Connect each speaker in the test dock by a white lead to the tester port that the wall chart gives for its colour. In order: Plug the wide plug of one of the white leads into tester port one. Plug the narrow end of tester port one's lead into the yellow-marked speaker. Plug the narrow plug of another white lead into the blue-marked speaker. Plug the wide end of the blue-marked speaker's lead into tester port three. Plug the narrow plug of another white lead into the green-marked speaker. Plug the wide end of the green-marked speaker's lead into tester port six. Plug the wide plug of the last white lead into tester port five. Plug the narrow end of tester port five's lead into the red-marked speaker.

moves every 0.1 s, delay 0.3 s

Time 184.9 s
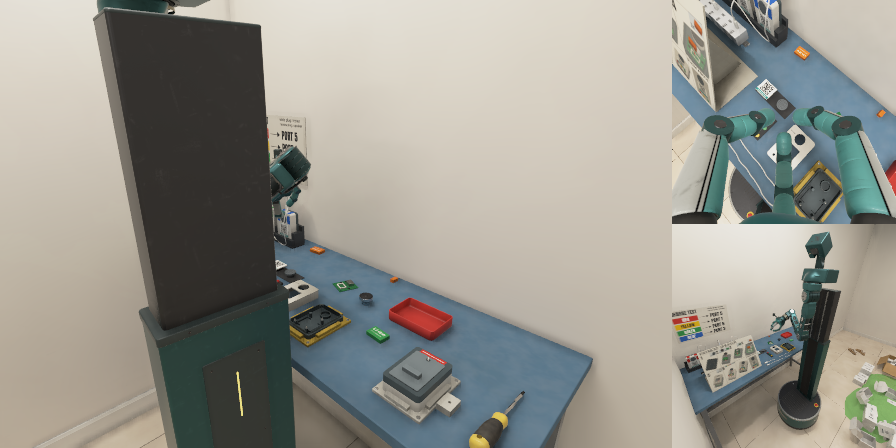C520 R459574504501575566587532462024t500480652i518510652m483510652e421569436

B505499503
B513499505
B522500510
B530500516
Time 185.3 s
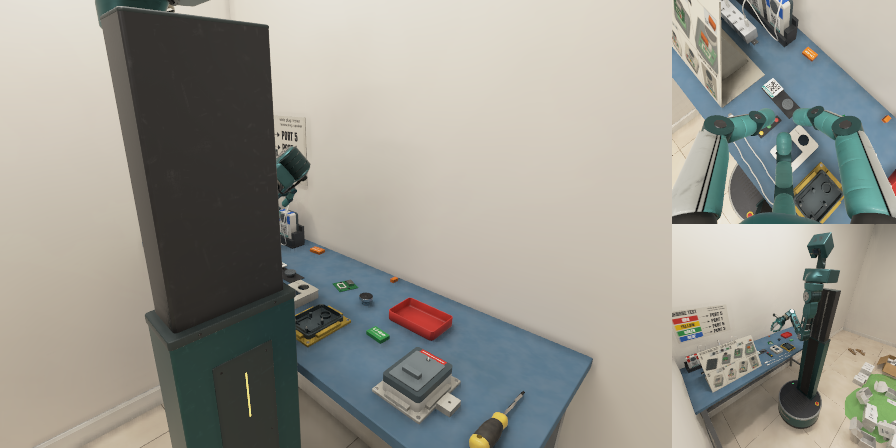C520 R456574504498575566589532466024t500480652i518510652m483510652e421569434

B538500520
B545501522
R498500501 B551501525
B557501526
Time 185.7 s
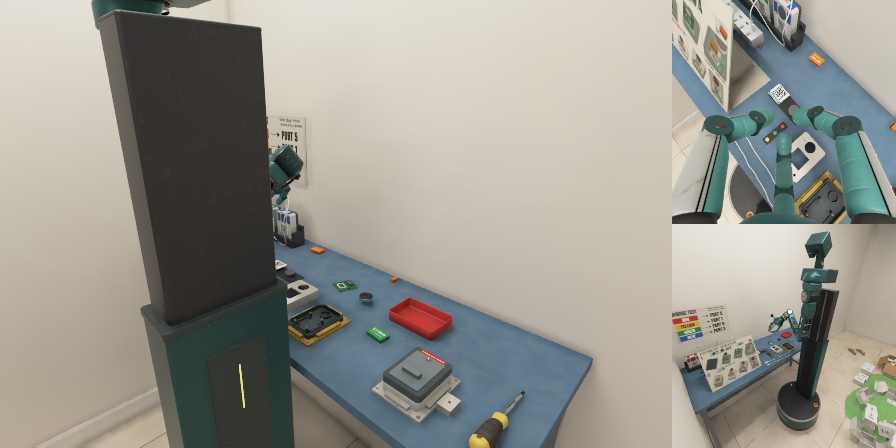C520 R449574510497575566589532468024t500480652i518510652m483510652e415569440

B562502528
B566502531
B568502530
B571503531
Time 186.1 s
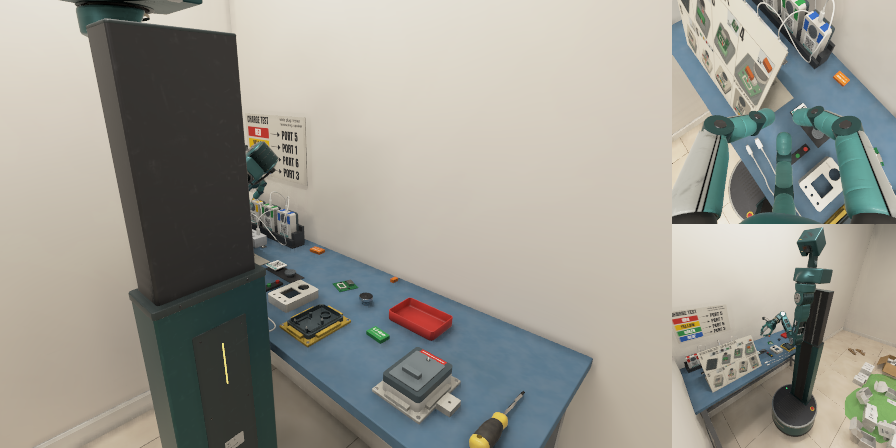C520 R429574527493575566591532473024t500480652i518510652m483510652e399569455

B572503532
B573503530
B571502528
B570502528
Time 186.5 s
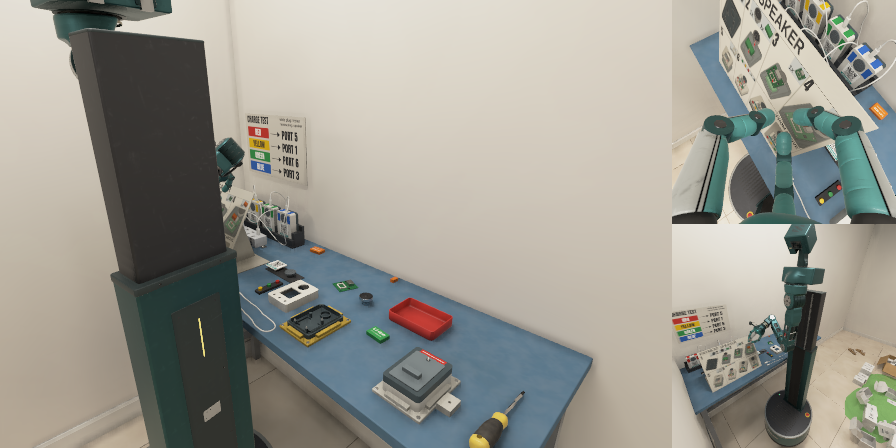C520 R398574547487575565593532482024t500480652i518510652m483510652e375569473

B566502527
B563502526
B558502523
R501500499500500500500 B553502521
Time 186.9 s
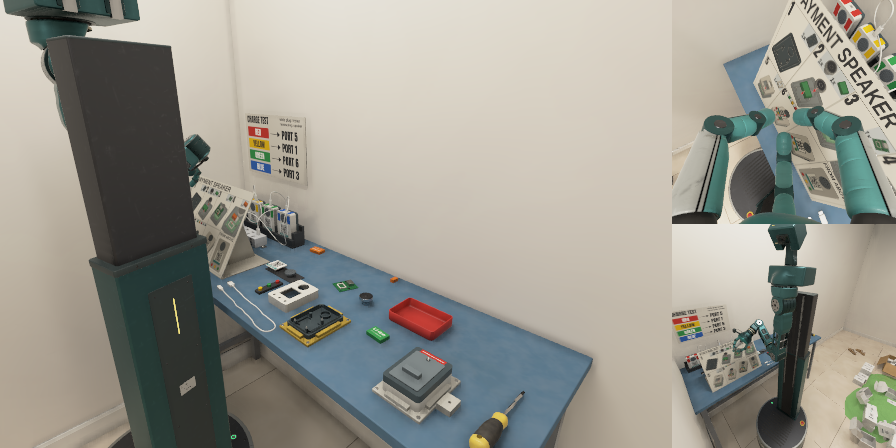C520 R364574566482575563594532490024t500480652i518510652m483510652e349569489

R501500499 B546502518
B539501514
B532501510
R503499499 B524501508
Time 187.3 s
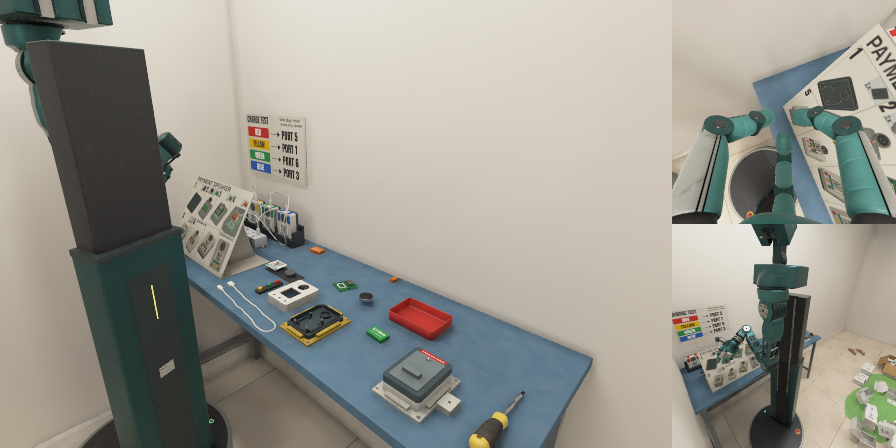C520 R335574579477575562595532497024t500480652i518510652m483510652e326569501

B516501506
hold
B501501498
B500501493
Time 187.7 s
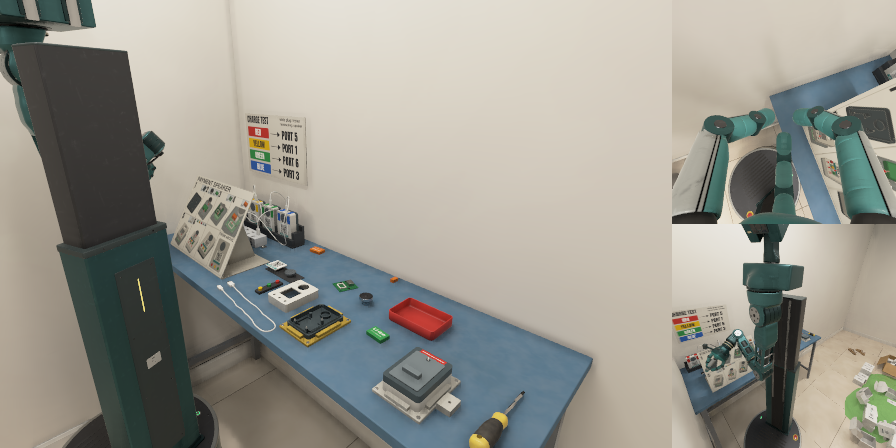C520 R319574585475575561595531501024t500480652i518510652m483510652e312569507

B501501486
B501501478
B501501470
B501501463
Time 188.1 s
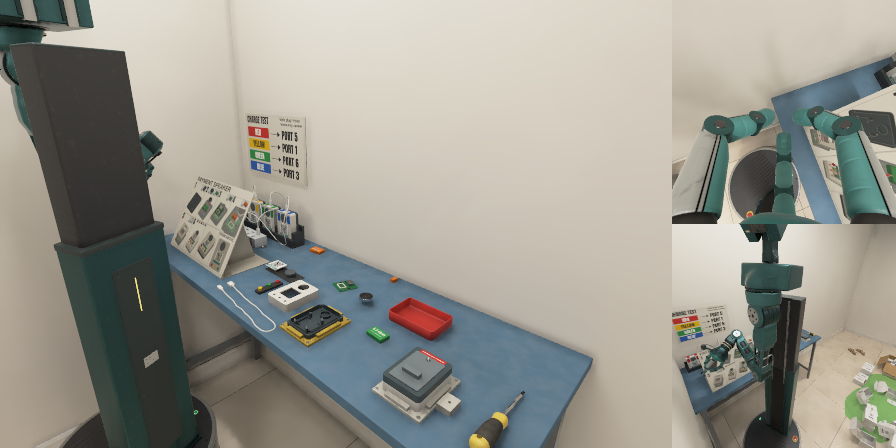C520 R319574586475575561595532500024t500480652i518510652m483510652e311569508

B502501457
B503501451
B503501445
R500500500 B503501440
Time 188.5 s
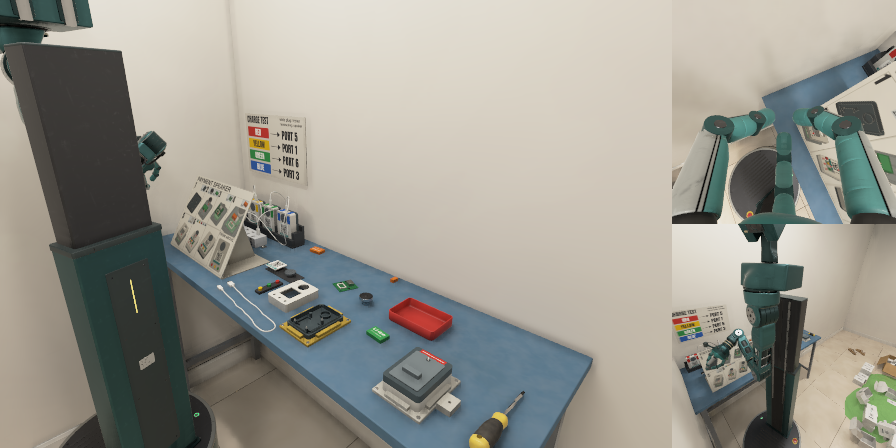C520 R325574586480575563595531492024t500480652i518510652m483510652e312569509

B503501435
B503501430
B504500426
B504500422
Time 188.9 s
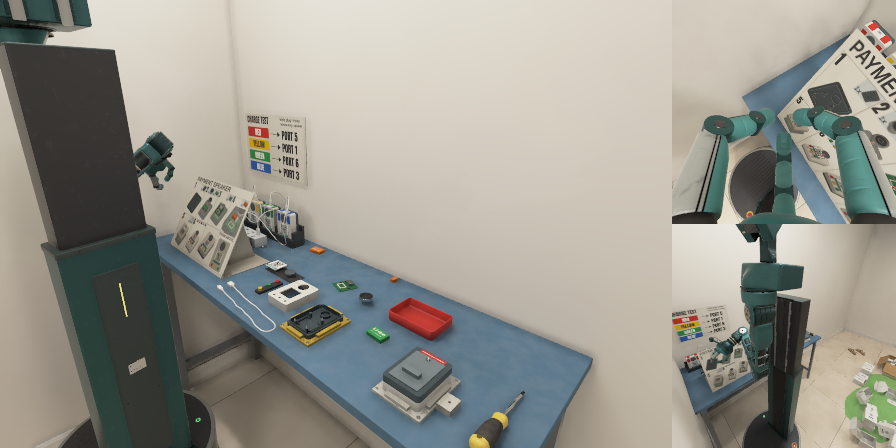C520 R340574585490575565592532478024t500480652i518510652m483510652e314569512

B504500419
R500500500 B504500416
B505500414
B505501413
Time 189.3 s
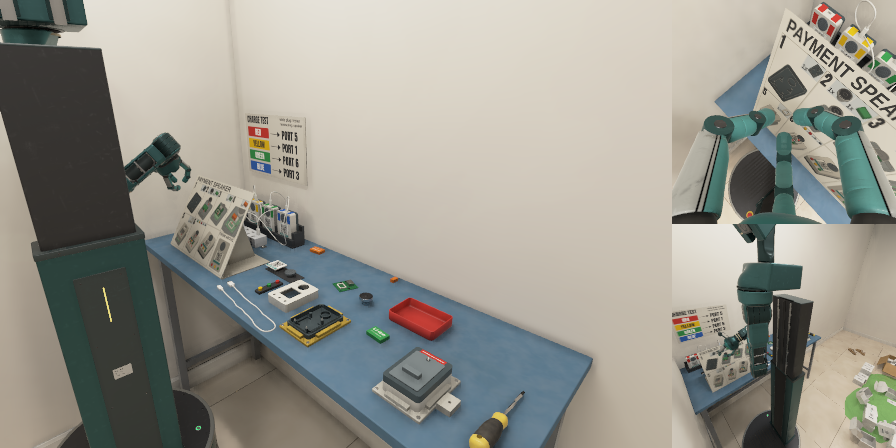C520 R358574580504575566585532458024t500480652i518510652m483510652e317569514

B504501412
B504501412
B505501413
B505501414
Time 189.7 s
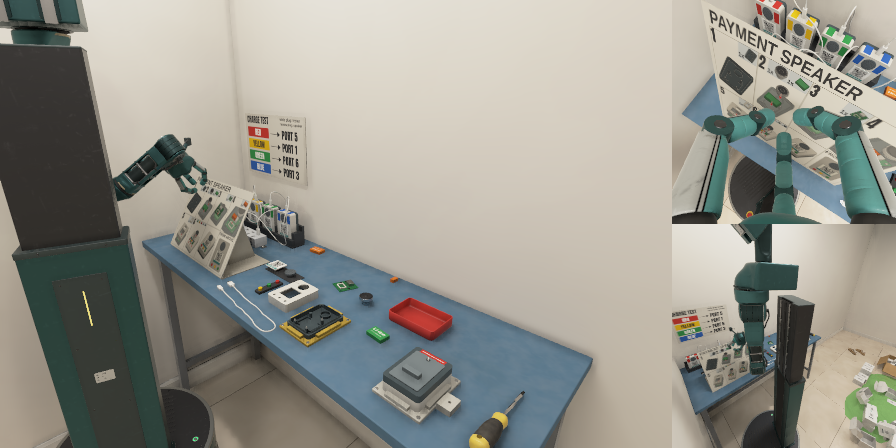C520 R377574570520575563572532439024t500480652i518510652m483510652e321569516

B505501415
B504501418
B504501421
B504501425
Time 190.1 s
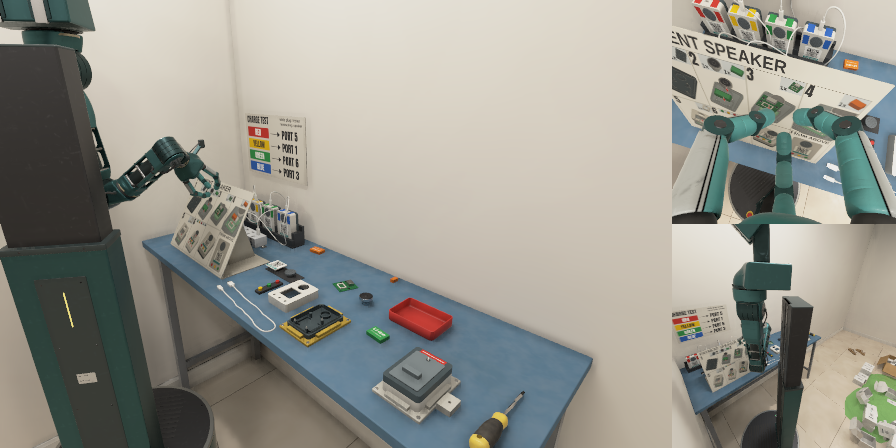C520 R393574554535575556555532422024t500480652i518510652m483510652e325569516

B505501429
B504501433
B504501438
B504501444
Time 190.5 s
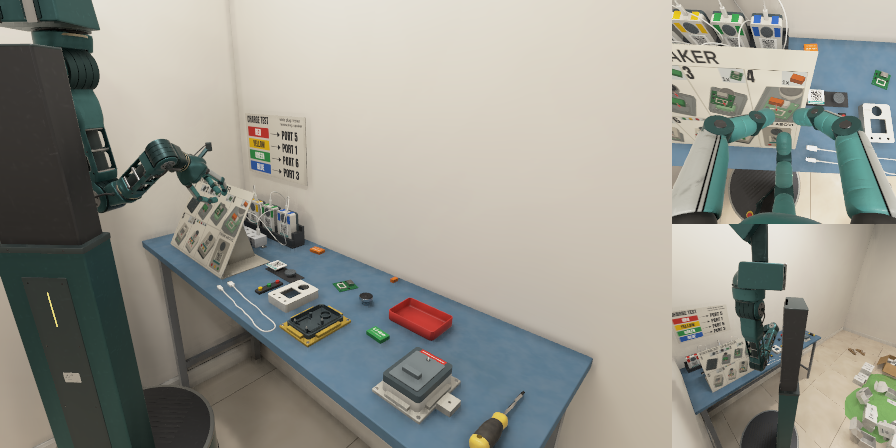C520 R404574537547575546535532412024t500480652i518510652m483510652e329569516

R500500500 B503501451
B502501456
B502501464
B503501471
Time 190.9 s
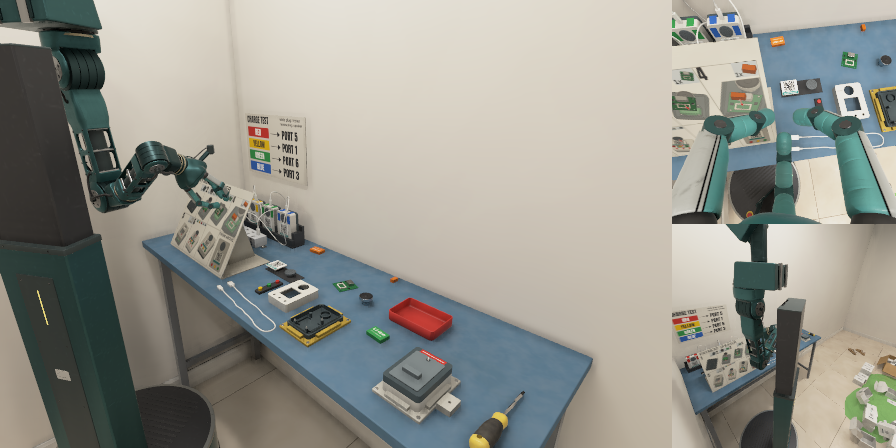C520 R410574523555575537519532407024t500480652i518510652m483510652e333569515

R500500501 B503502478
R500500502 B502502484
B501502491
hold
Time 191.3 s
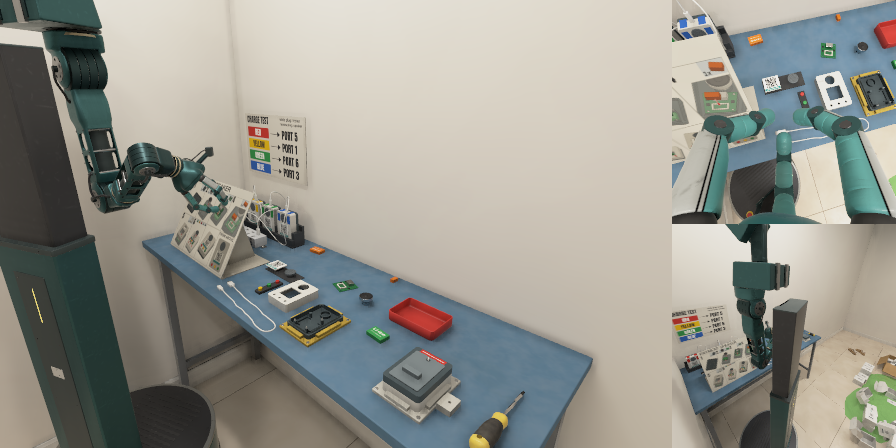C520 R412574513559575530508532406024t500480652i518510652m483510652e334569514

hold
hold
hold
R502515504496498503500 B500500500
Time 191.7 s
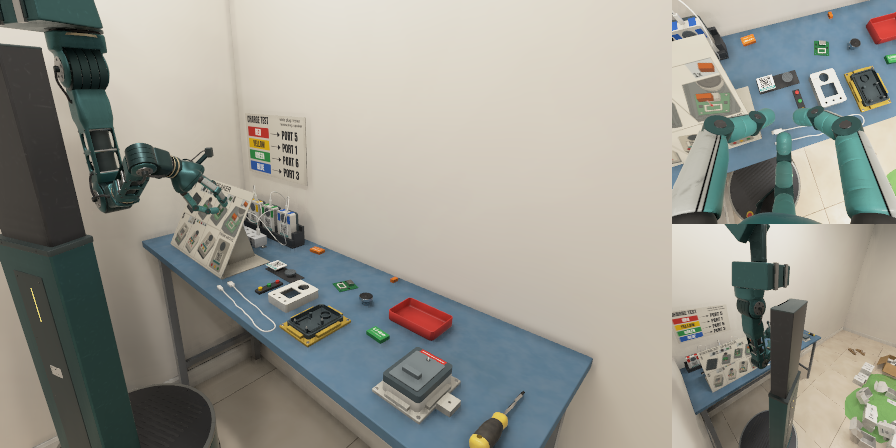C520 R413574511560575528505532405024t500480652i518510652m483510652e335569514

R504530507492496506500
R505540508489494507500
R505545508488492508500
R503548507488490509500
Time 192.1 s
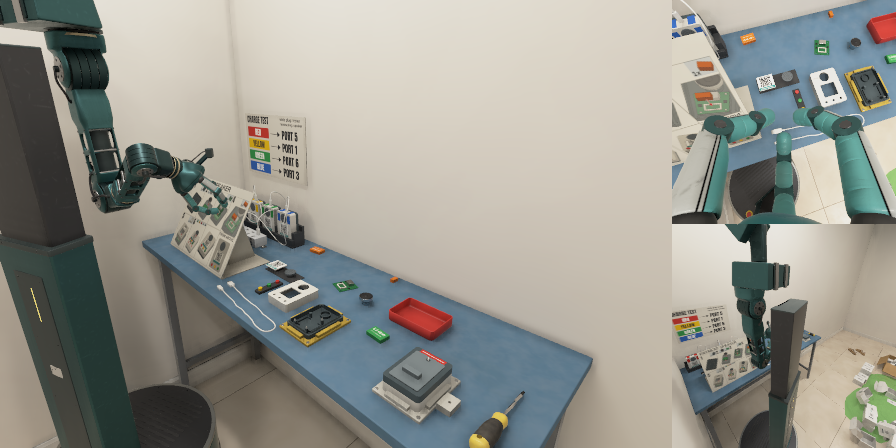C520 R413576511558577527506530405024t500480652i518510652m483510652e335569514

R501549504489489509500
R500550501488489510500
R498550499488488511500
R497548498487487511500
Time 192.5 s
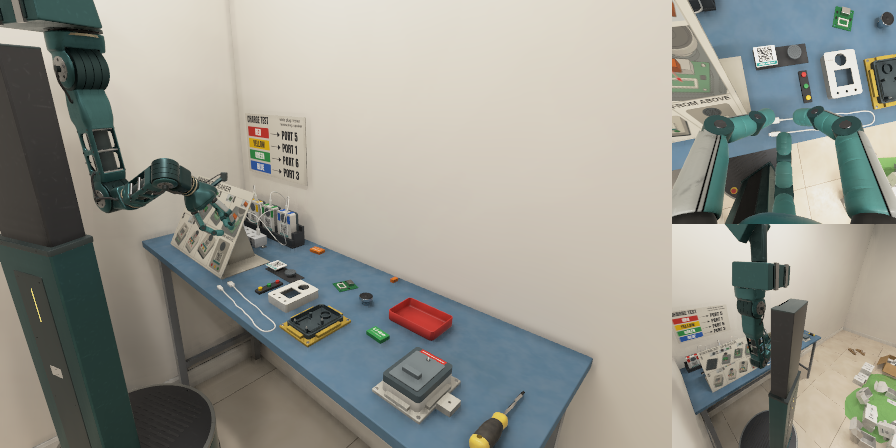C520 R414596514546587520514515402024t500480652i518510652m483510652e335569515

R496545497487487511500
R497538496488487511500
R498530496490487511500
R499517498494492507500
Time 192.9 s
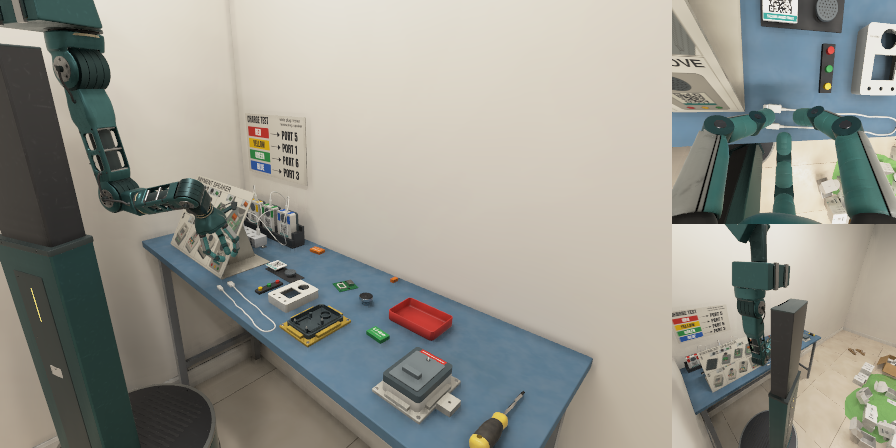C520 R413618514529595510531501405024t500480652i518510652m483510652e341568515

R499505499498497502500
hold
R499499500
hold
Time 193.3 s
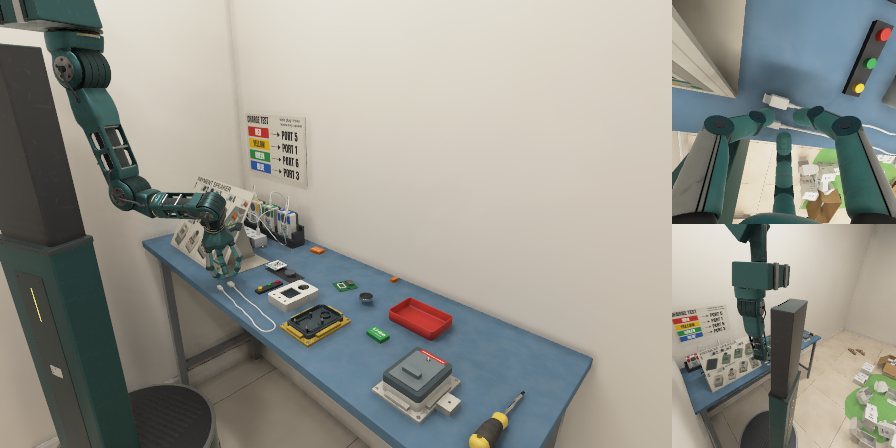C520 R412631512514599500547493412024t500480652i518510652m483510652e348567514

hold
R501500500
R501500500
R501500500
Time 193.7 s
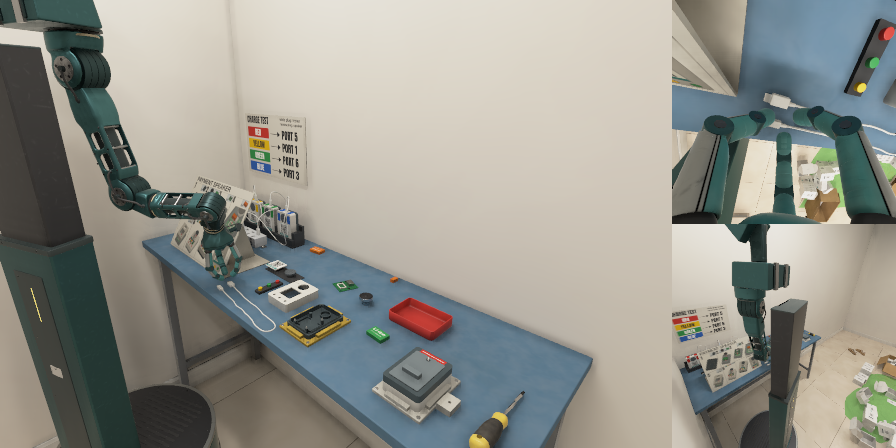C520 R411631512514599500547493412024t500480652i518510652m483510652e348567514

hold
hold
R502505503501495505500
R505510506502490510500
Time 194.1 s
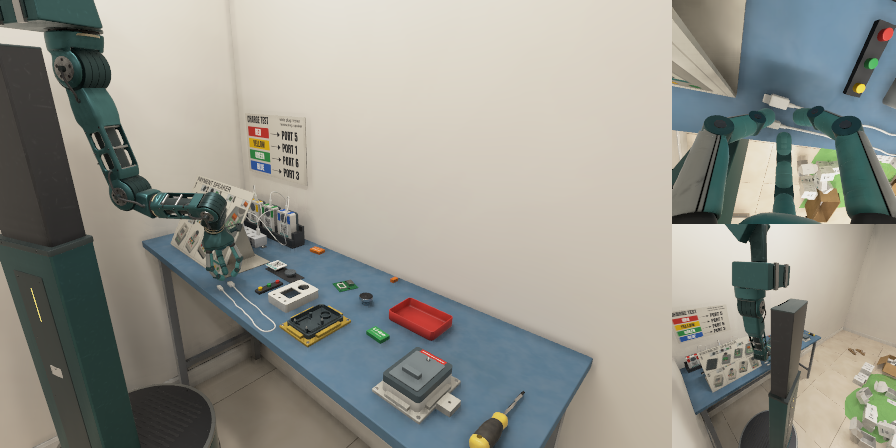C520 R412631512514599500547493412024t500480652i518510652m483510652e348567514

R506511507502489511500
R505510507502490509500
R503509504502493506500
R501507502501497504500
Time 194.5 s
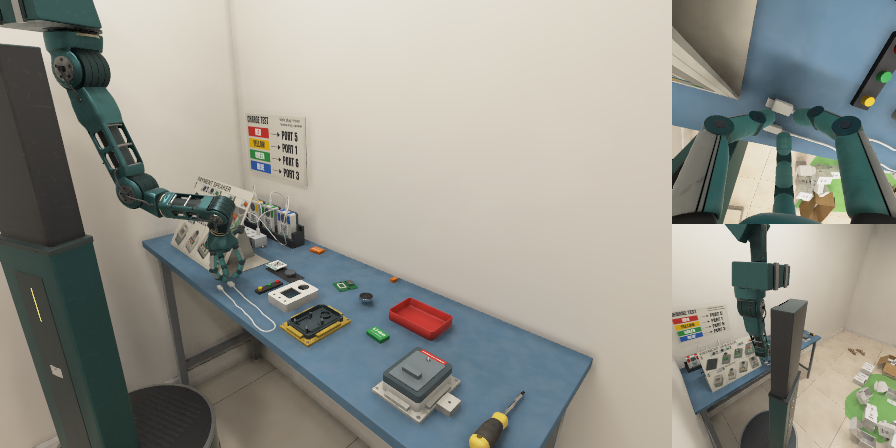C520 R413633514505600502555499417024t500480652i518510652m483510652e355565513

R499506500501499502500
R499505500
R500505500
R501504500
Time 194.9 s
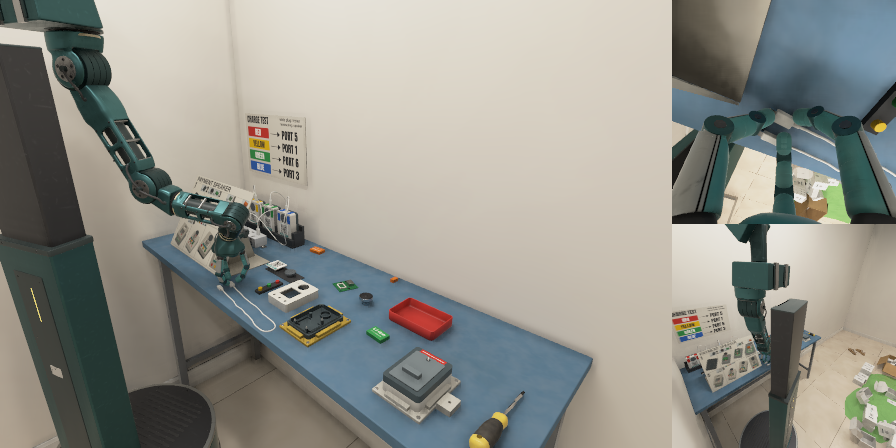C520 R414637515496600504562506422024t500480652i518510652m483510652e365561512

hold
R500501500
hold
hold
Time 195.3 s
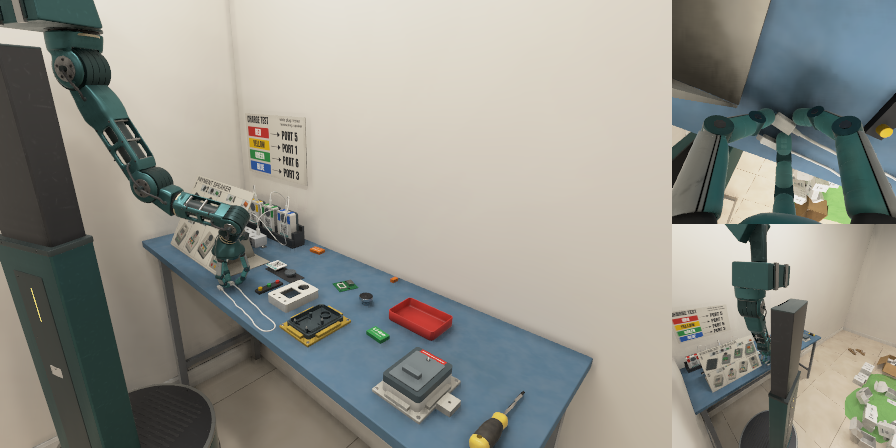C520 R414639515496600505562506422024t500479652i518510652m483510652e366560511

hold
Ri497498500m504498500
hold
Ri497498500
Ri496498500m499500500
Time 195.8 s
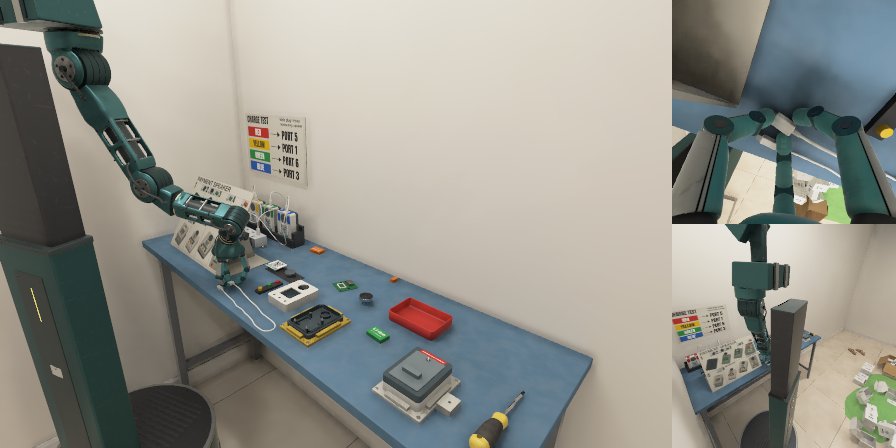C520 R414639515496600505562506422024t500479652i518510652m483510652e366560511

Rt500503499i497498498m504498498
Ri497498498
R500499500t500504499i497498498m505497498
R500496500t500503499
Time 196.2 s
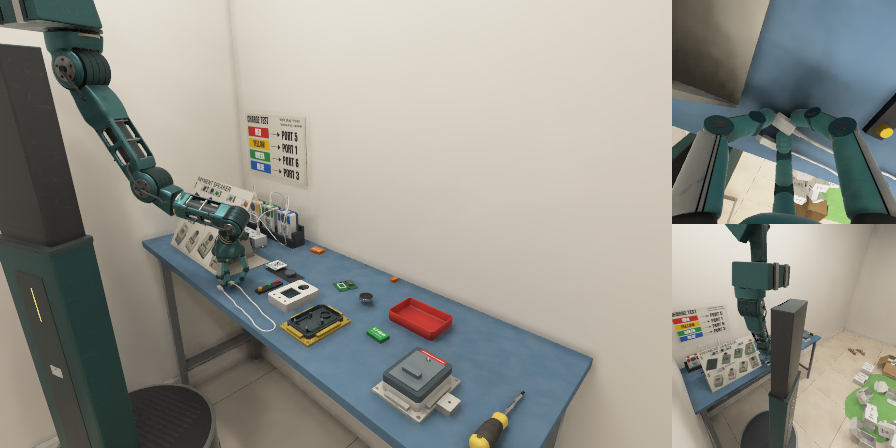C520 R414639515496600505562506422020t500479652i515509653m485509653e366560511

R500493500
R500491500499501498500
R499492500499502497500
hold
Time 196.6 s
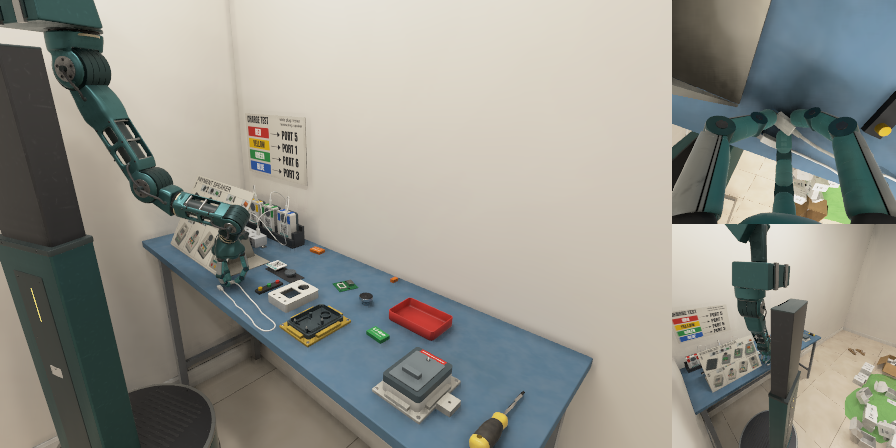C520 R414638515496600505562506422018t500482652i515509652m486508652e366560512

R500499500m505498498
Ri496498498m505498498
Rm505499498
R500495500499502497500i496499498m505499498
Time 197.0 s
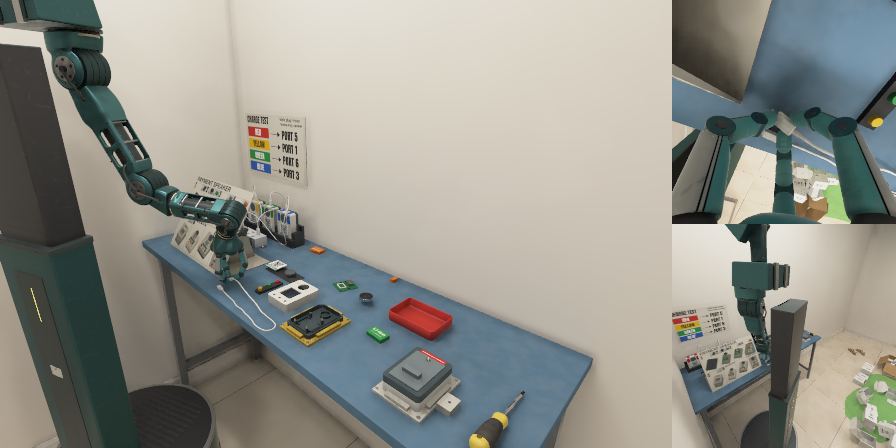C520 R414636515499600504561504421017t500482651i515509652m486508652e362562512

R499485500499508489500i496499499m505499498
R497474499499513483500i496499499m505499498
R496462499502516481500m505499498
R496453499505517481500t500499500i495498498m505499498
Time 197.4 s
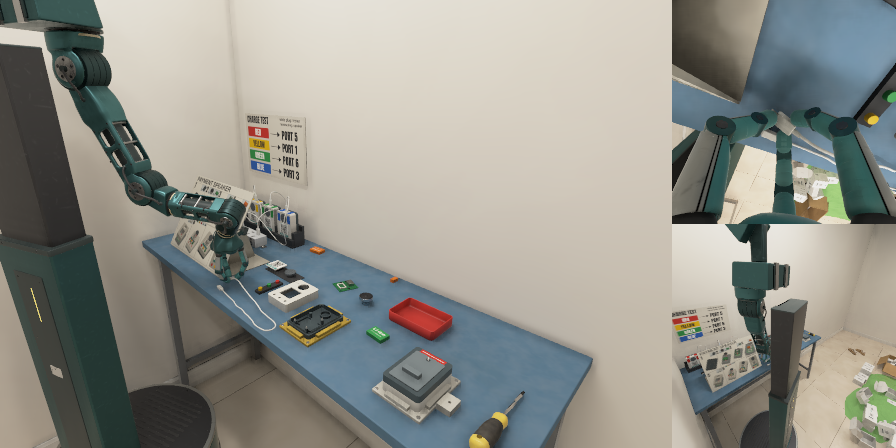C520 R414634515503600503559501419017t500482651i515509652m486508652e361562512

R496448499507517483500i495498498m505499498
R497446500508515485500i495499498m505499498
R497445500510513486500t500501500i497498498
R497445500511512486500
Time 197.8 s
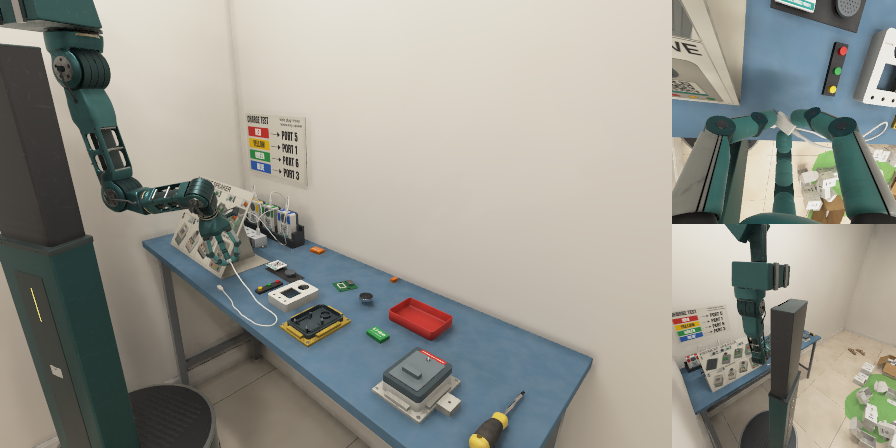C520 R413617515530595503537492408018t500482651i515509652m486508652e342568515

R497445501511511487500
R498445501512509488500
R500445500513507489500
R502445499514504490500
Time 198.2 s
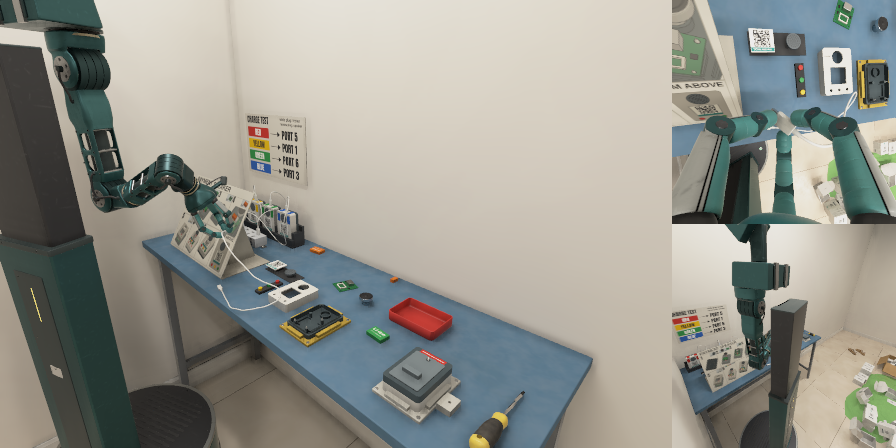C520 R412593515550586509518500402018t500482651i515509652m486508652e332569518

R503445499514502491500
R503444498514499492500
R502444498514496493500
R501444497513493494500
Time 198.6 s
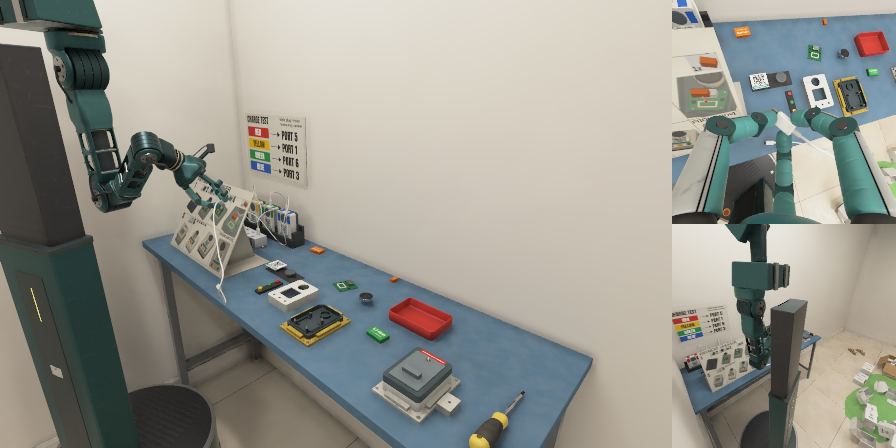C520 R413569515564575519510517402017t500482651i515509652m486508652e333569517

R500444497511490496500
R499444496509488498500
R498444496507486500500
R498444496504484502500
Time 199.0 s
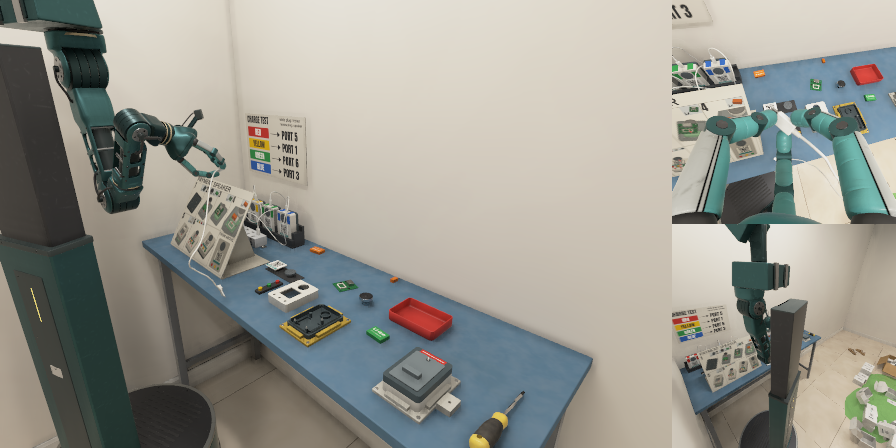C520 R413545515568563537519533408017t500482651i515509652m486508652e344567506

R498444497500483503500
R499444499498483503500
R500444501496484503500
R500446502495487503500m505498498
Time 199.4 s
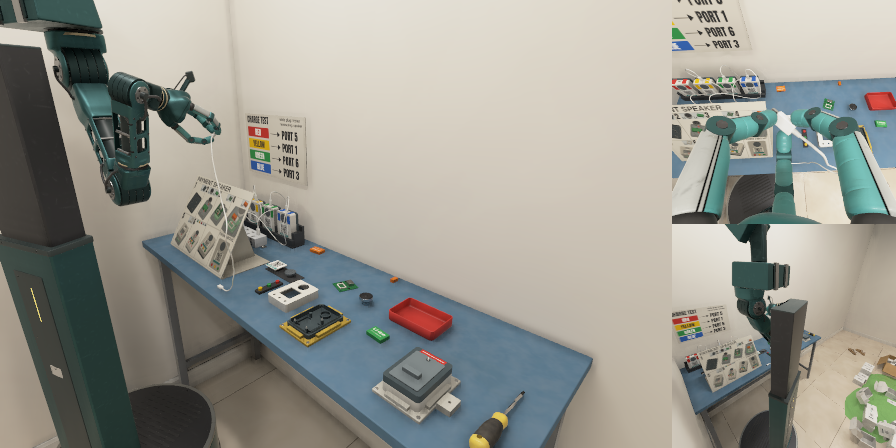C520 R412521514557561555537541417017t500482651i515509652m486508652e362556488

R500450502m505498498
R501456501i496499499m505498498
R501462501i496499499m505498498
R501470501i496499499m505499498
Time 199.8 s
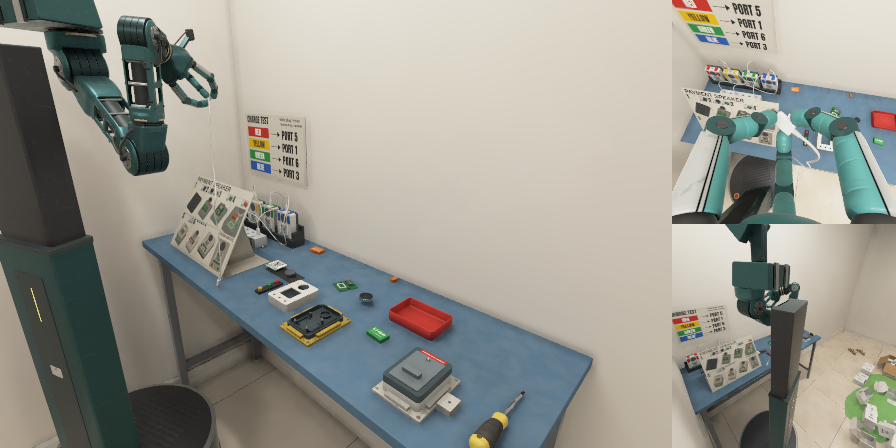C520 R411498514542567562552538424017t500482651i515509652m486508652e383533475

R502479502i496499498m504499498
R504487502i496499498m504499498
R504494503i496499498m505499498
R503498502i496499499m505499499
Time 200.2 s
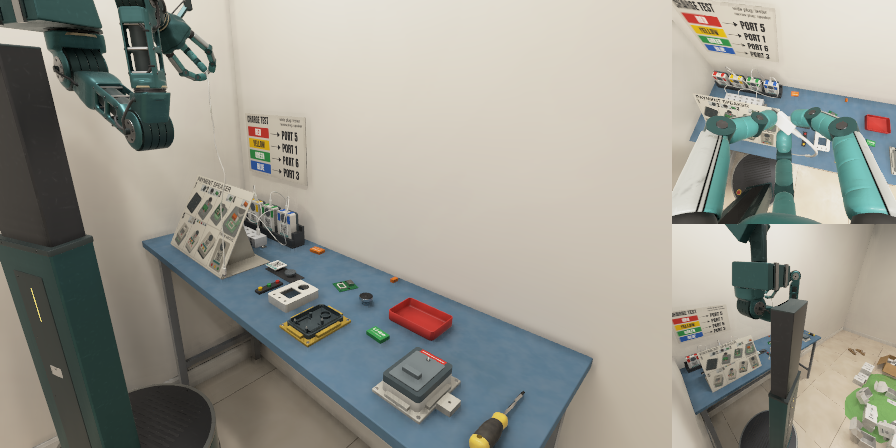C520 R412483515542567562552538424018t500482651i515509652m486508652e390518471

R503500502i496499499m505499499
R503500502i496499499m505499498
R502500502i496499499m505499498
R502500501i496499498m505499497
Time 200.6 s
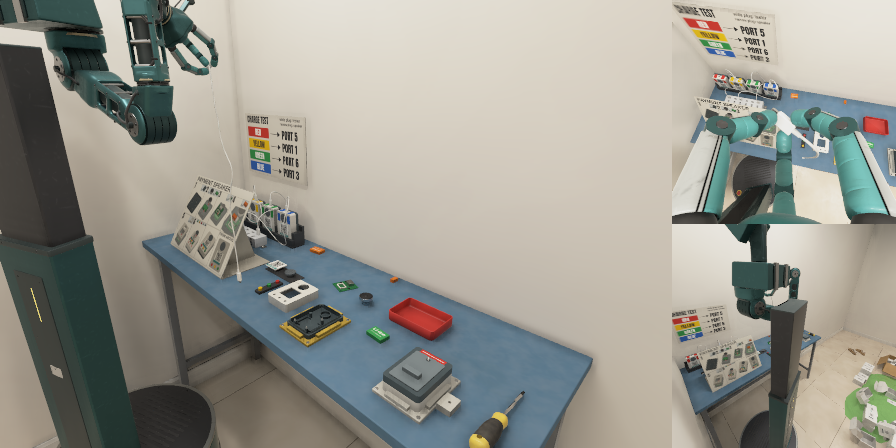C520 R413481516542567562552538424018t500482651i515509652m486508652e392515471

R503500501i496499498m505499498
R503503502i496499498m505499498
R502511502i496499498m505499498
R502521502i496499498m505499498
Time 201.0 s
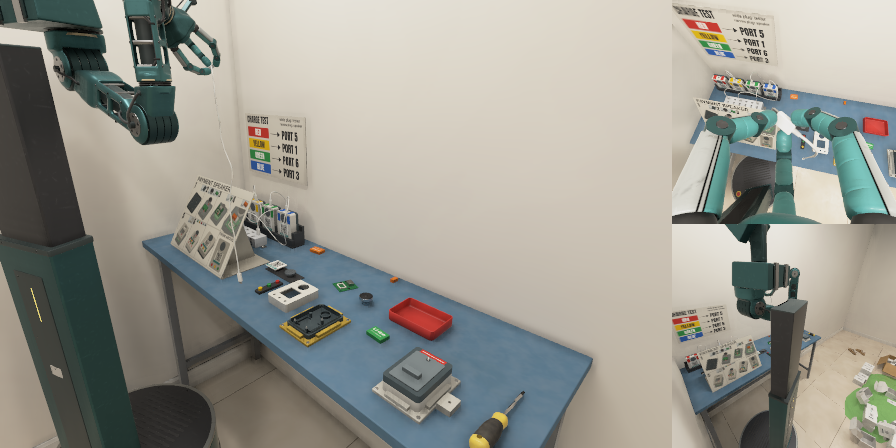C520 R414481516542566562552538424017t500482651i515509652m486508652e393515472

R501531501i496499499m505499498
R504534507i496499499m505499498
R511528522500499501500i496499499m505499498
R517521537500499502500i495499498m505499498
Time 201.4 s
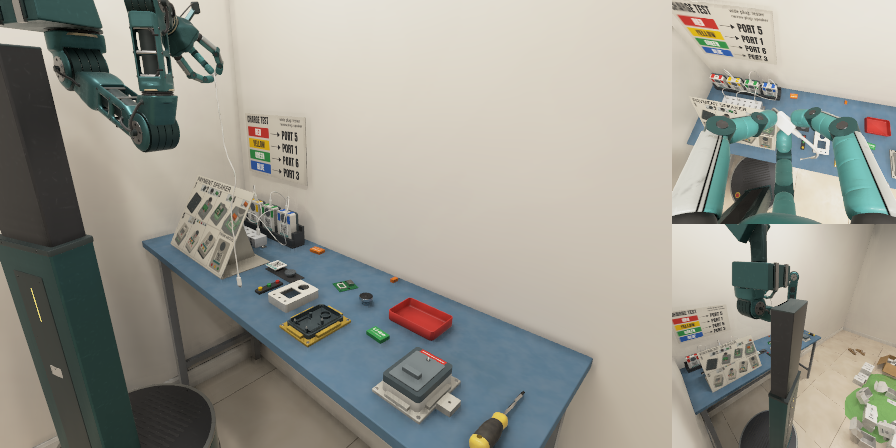C520 R416487517542566562552538424017t500482651i515509652m486508652e392519474

R521521546499499502500
R522523548
R521525547498500500500
R520526546497500499500
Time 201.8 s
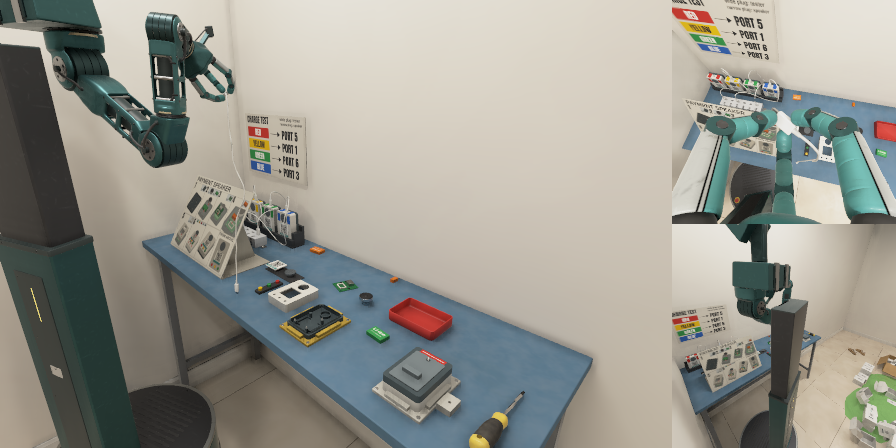C520 R421499528540567562552539424017t500482651i515509652m486508652e391530484

R520526547497500498500
R521527547497500498500
R521528548496499498500
R520529547495498497500
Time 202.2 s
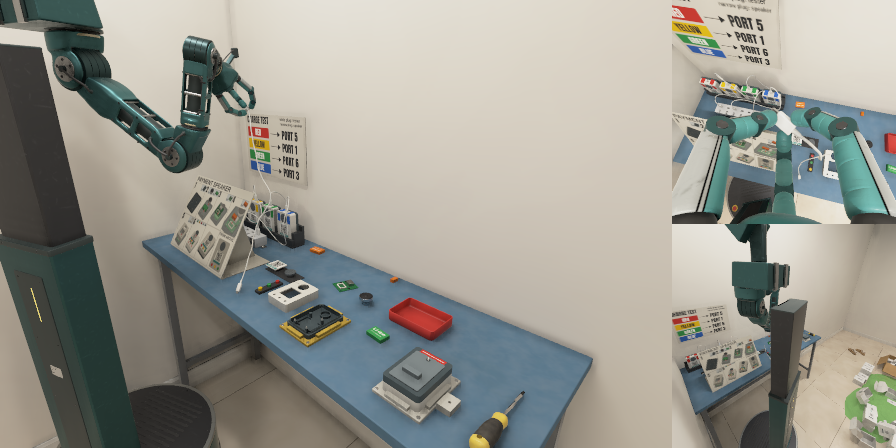C520 R430510548540569560553537423017t500482651i515509652m486508652e393537503

R516529546495496495500
R509531544495494493500
R500533542495492492500
R491536540494490491500
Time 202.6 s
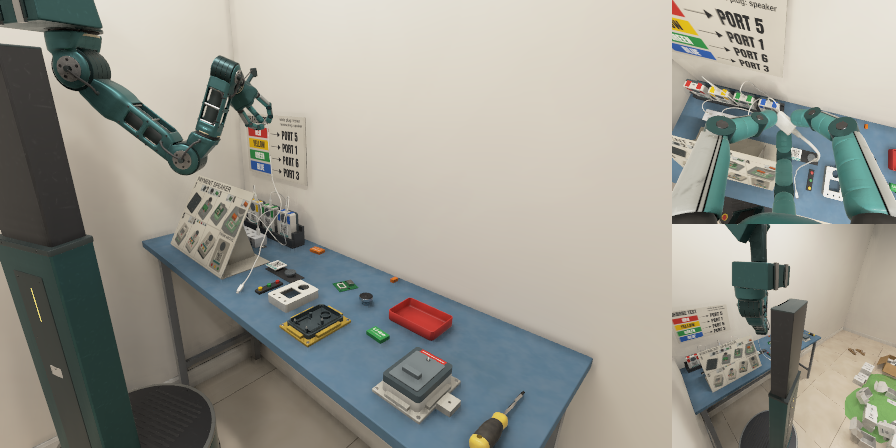C520 R439522568540572557556530423017t500482651i515509652m486508652e391542519

R484538538494488491500
R481539537493487491500
R479540536493485492500
R478541536492484492500
